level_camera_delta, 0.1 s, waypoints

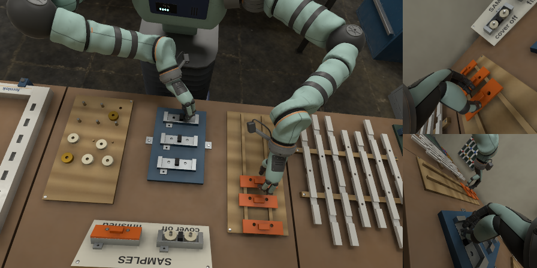R 26 643 377, 15 96 -25, 50 -29 -81, 1, tips 13 32 104, 20 46 105, 5 46 104. L 238 627 170, -1 100 0, 2 0 100, 26, tips 12 -20 104, 20 -58 105, 5 -59 106. Camera 677, 10 90 43, 99 -11 0

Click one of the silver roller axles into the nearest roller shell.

R504499495524500515499t500503499i501498500m500499500 L500500500501501500501t500500500i500500500m500500500
